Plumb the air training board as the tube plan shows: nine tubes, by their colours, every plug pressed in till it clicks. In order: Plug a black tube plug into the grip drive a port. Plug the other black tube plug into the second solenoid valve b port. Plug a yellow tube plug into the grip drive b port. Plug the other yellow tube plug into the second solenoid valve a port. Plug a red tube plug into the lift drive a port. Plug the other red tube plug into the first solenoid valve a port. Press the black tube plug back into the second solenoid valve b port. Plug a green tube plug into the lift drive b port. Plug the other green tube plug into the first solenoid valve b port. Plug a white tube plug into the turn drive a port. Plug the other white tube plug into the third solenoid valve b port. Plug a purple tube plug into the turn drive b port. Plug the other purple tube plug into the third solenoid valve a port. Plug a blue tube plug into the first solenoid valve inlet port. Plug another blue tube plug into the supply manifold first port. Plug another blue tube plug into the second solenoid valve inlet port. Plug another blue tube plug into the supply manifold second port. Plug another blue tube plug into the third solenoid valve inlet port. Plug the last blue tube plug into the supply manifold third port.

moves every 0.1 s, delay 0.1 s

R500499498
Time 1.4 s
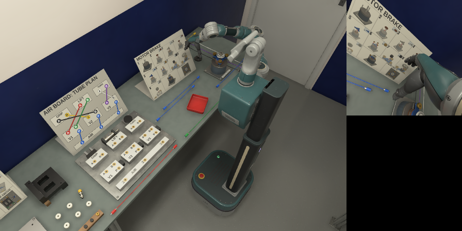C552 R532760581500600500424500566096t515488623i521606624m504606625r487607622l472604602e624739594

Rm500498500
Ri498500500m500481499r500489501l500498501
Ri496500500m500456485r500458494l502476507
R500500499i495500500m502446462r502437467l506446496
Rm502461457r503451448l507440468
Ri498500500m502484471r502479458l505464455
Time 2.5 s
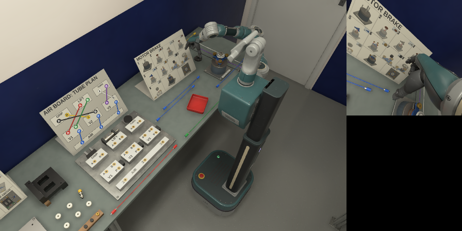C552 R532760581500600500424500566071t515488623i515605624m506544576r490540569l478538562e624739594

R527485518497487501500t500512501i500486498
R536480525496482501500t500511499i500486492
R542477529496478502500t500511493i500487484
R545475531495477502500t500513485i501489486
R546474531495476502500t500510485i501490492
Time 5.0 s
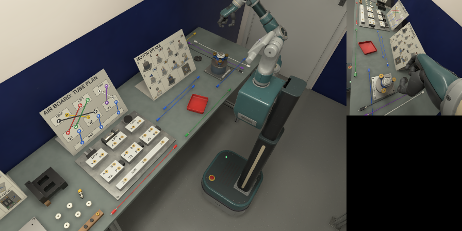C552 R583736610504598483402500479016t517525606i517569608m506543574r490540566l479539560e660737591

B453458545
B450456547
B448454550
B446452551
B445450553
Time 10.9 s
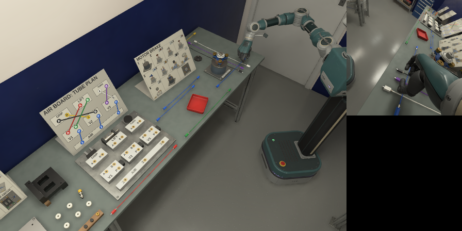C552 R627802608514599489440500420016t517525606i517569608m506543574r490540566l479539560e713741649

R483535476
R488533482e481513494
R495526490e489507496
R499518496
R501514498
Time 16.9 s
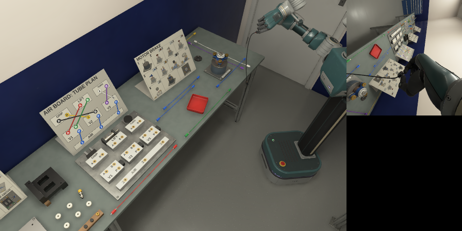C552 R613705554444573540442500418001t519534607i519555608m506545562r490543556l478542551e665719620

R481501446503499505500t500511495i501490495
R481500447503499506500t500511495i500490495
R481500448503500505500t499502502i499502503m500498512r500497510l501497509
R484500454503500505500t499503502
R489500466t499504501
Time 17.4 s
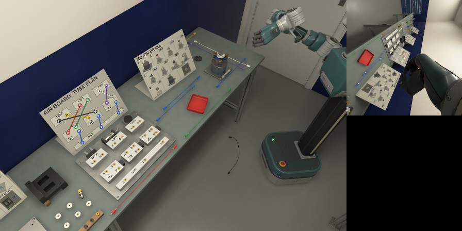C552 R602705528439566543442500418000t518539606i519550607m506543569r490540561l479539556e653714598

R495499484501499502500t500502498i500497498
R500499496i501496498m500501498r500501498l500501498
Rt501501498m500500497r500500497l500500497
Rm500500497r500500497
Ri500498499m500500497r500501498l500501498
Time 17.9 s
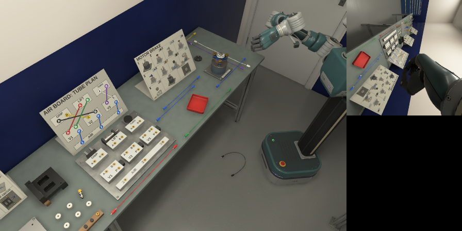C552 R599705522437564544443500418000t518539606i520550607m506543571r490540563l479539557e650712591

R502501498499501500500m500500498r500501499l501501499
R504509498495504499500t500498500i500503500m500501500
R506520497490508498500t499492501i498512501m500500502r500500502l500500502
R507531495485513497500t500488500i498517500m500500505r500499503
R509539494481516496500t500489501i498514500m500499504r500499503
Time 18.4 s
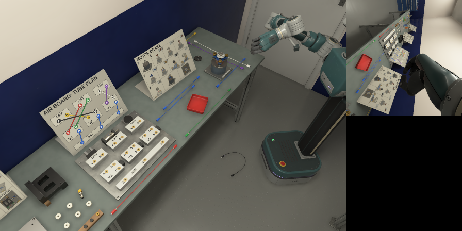C552 R601711521441569542437493423002t517534606i518558608m507544571r490541563l479540557e650715591

R510545494478518495500t500493501m500500502r500500502l500500502
R511547494477519495500t500497500m500500501
R511548494477519494500i500501500r500500501
R512548494477519494500l500499501e497536501
R512548495477520495500e499536502
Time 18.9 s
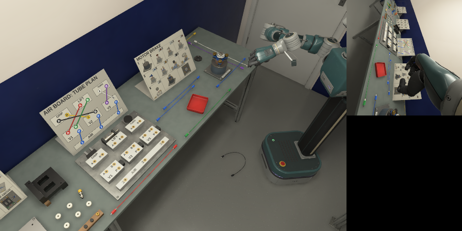C552 R606736518460588526415475454016t517525606i517569608m507543574r490540566l478540559e646731591

R512548495477520495500e501539501
R511549495477520494500e503543502
R511547495476519495500e506542501
R512550495477519495500e509546503
R513550496477519495500e512547502
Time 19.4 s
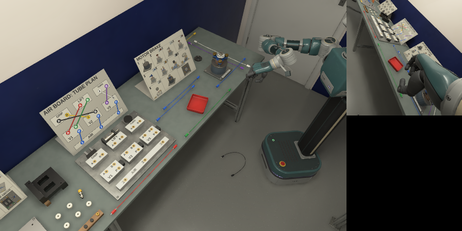C552 R613761515473596498404473498016t517525606i517569608m507543574r490540566l478539560e647751592

R513549495477520495500e515546503
R512550496477520495500
R512548496478518495500
R511544496480516495500
R509535496484513496500
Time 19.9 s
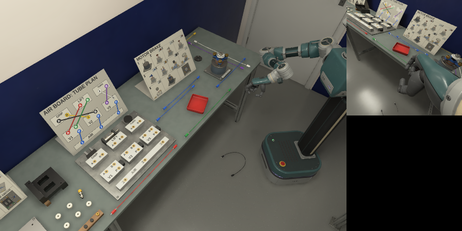C552 R619786512477592467408490539016t517525606i517569608m507543574r490540566l478539560e656776593

R507525497488510498500
R505514498494506499500
hold
R501501499500500500500
hold
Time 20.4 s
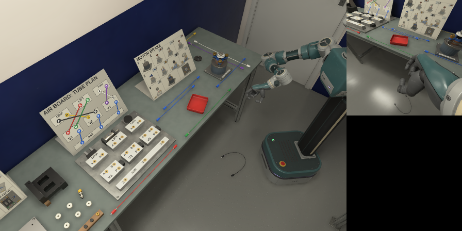C552 R621795510475587457414500551016t517525606i517569608m507543574r490540566l478539560e663787594

hold
R501499499
hold
B499505495
B496515487
B494527476
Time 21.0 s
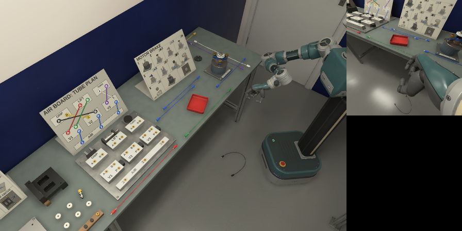C552 R621796511475587457414500551016t517525606i517569608m507543574r490540566l478539560e664787594

B491537467
B490546459
B488554453
B487560447
B486565442
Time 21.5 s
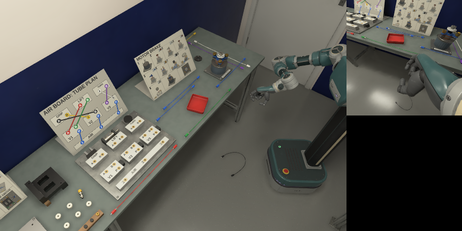C552 R626795506469587461422500562016t517525606i517569608m507543574r490540566l478539560e678787584

B486568439
B487569439
B487568440
B487565442
B487560446
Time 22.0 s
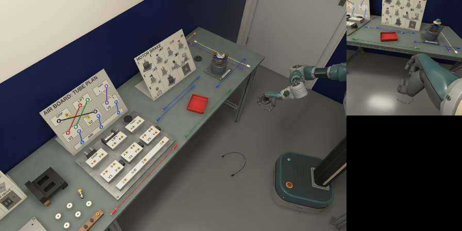C552 R633796497461587469437500578016t517525606i517569608m507543574r490540566l478539560e701787562

B488554451
B490547458
B492538466
B494528475
B495517484
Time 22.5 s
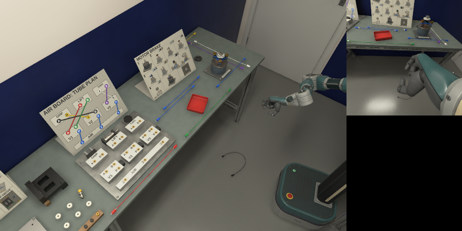C552 R637796490457587475450500587016t517525606i517569608m507543574r490540566l478539560e715787543

hold
hold
hold
hold
hold
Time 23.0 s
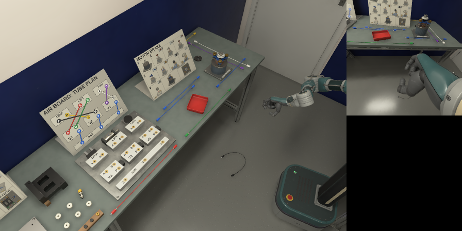C552 R638796490456587476452500588016t517525606i517569608m507543574r490540566l478539560e717787540

hold
R501500499
R501503499e501503501
R500507499e501507501
R500510499e500511500
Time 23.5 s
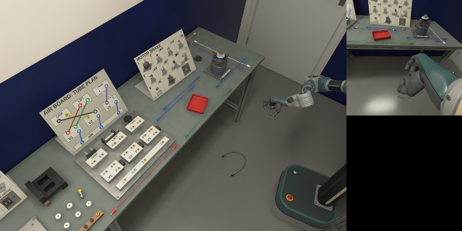C552 R638797490456587476452500588016t517525606i517569608m507543574r490540566l478539560e717787540

R500513499e500514500
R501516499e500517500
R501519499e500520500
R500522499e501522500
R500525499e502523500
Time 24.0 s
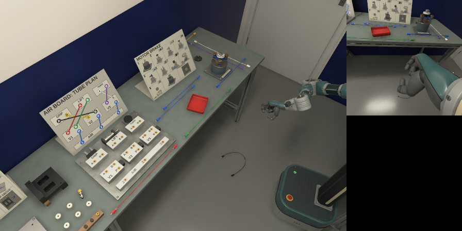C552 R638805490456587476452500588016t517525606i517569608m507543574r490540566l478539560e717795540

R500527499e503524500
R501525499e502523500
R501522498e501522501
R501520498e500521501
R500522499e501522500
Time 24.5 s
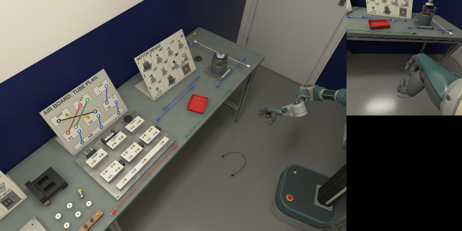C552 R638818490456587476452500588016t517525606i517569608m507543574r490540566l478539560e718807539

R500521499e501521500
R500520499e500520500
R501520499e500521501
R501522499e500522501
R501523499e501523500
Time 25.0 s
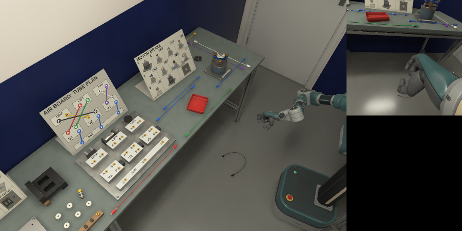C552 R638829490456587476452500588016t517525606i517569608m507543574r490540566l478539560e718818539

R500522499e501522500
R500520499e500521500
R500520499e499521500
R500521499e500522500
R501522499e501522500
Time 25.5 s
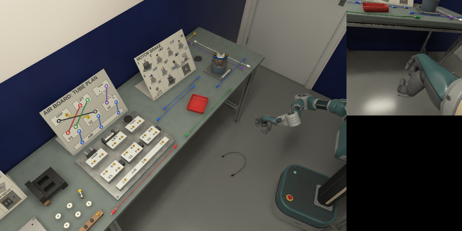C552 R638841490456587476452500588016t517525606i517569608m507543574r490540566l478539560e718830540

R501521499e501521500
R501520499e500521500
R500522499e500522500
R500522499e500522500
R500521499e500521500
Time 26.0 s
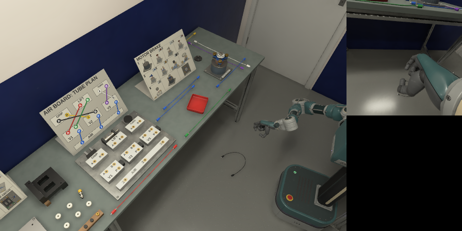C552 R638852490456587476452500588016t517525606i517569608m507543574r490540566l478539560e718841540

R500519499e500521500
R501521499e500521500
R501523499e501522500
R500522499e501522500
R500519499e500521500
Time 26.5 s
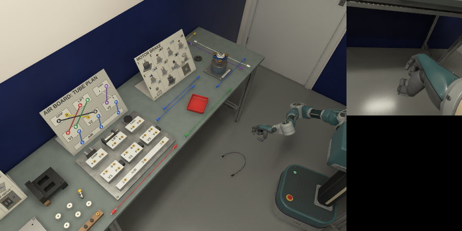C552 R638863490456587476452500588016t517525606i517569608m507543574r490540566l478539560e718852540

R500520499e500521500
R501521499e500521501
R500523499e500522501
R500523499e500523500
R500522499e501523500
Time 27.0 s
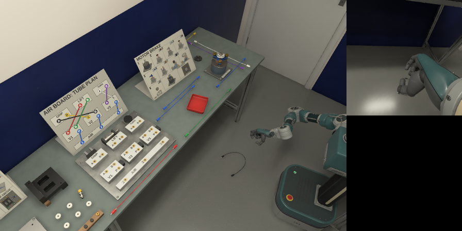C552 R638875490456587476452500588016t517525606i517569608m507543574r490540566l478539560e718863540

R501521499e501522500
R501520499e500521500
R500521499e500522500
R500521499e500522500
R500521500e500521501
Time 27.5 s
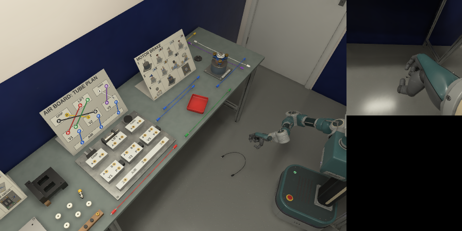C552 R638886489456587476452500588016t517525606i517569608m507543574r490540566l478539560e718875539

R501519500e499521501
R500516499e498520500
R500512499e498516500
R500509499e499510500
R500506499e501506501
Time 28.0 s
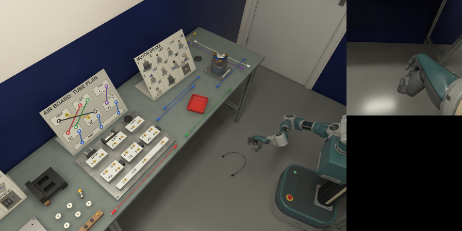C552 R638894490456587476452500588016t517525606i517569608m507543574r490540566l478539560e717885539

R500503499
hold
hold
R501502500
R501505500e501506500
R500511499e500512500
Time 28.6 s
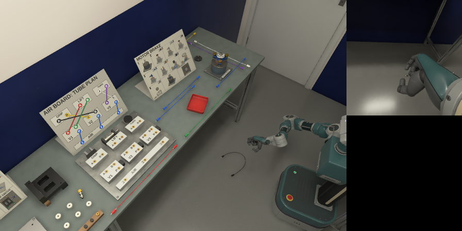C552 R638896490456587476452500588016t517525606i517569608m507543574r490540566l478539560e717887540

R500516499e499517500
R500521499e500521500
R500526499e502524500
R500527499e503525500
R501525500e503524500
